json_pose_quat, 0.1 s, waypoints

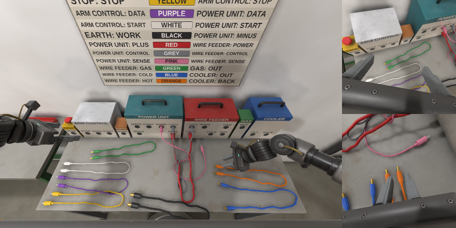R 407 -275 71, 9 50 -86, 99 -16 0, 26. L 440 416 315, 50 -28 -82, -48 -88 0, 110. Base. Head 0 51. Camera 126 0 820, 62 0 -78, 0 -100 0
{"right": {"position": [0.407, -0.275, 0.071], "rotation": [0.167, -0.737, -0.624, -0.200], "gripper": 0.026}, "left": {"position": [0.440, 0.416, 0.315], "rotation": [0.075, 0.924, -0.237, 0.290], "gripper": 0.110}, "base": [0.000, 0.000, 0.000], "head": [-0.001, 0.897]}

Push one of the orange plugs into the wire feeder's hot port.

{"right": {"position": [0.407, -0.267, 0.046]}, "left": {"position": [0.439, 0.416, 0.315], "rotation": [0.073, 0.924, -0.238, 0.289]}, "head": [-0.001, 0.885]}
